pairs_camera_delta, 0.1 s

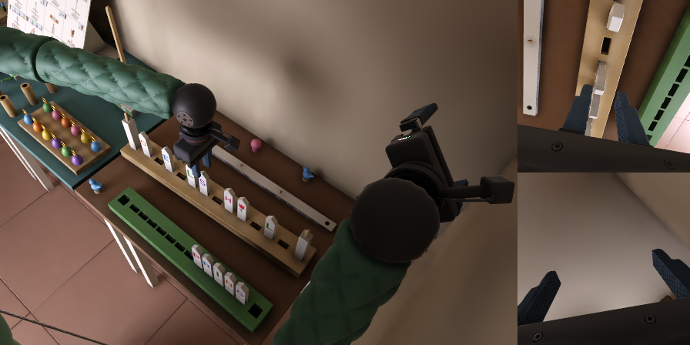R 263 -33 554, 59 -40 70, 43 89 14, 110. L -138 -12 945, -5 58 81, -59 64 -49, 28. Camera 919, 5 -58 -82

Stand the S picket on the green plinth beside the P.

R: position x=+0 y=+0 z=+0 | L: position x=+0 y=-4 z=+3 rotation rx=+0.3 ry=-0.1 rz=+0.0
